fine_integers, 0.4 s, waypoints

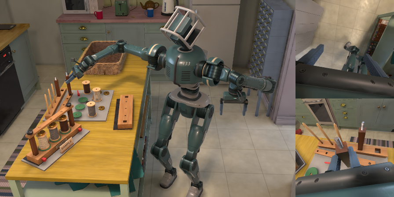R 461 -679 173, 67 -47 -58, -57 -82 0, 21. L 290 441 219, 0 1 -100, 48 -87 -1, 110. Base. Camera 1700 893 1179, -69 -50 -52, -57 82 -3
46068,-67945,17288,24496,-7752,12699,2146,28978,44142,21875,-30318,-7840,-50,11000,0,0,0

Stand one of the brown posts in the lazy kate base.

45945,-67975,17358,24479,-7766,12710,1164,28855,44127,21934,-30324,-7843,-89,11000,-2812,-1562,1231
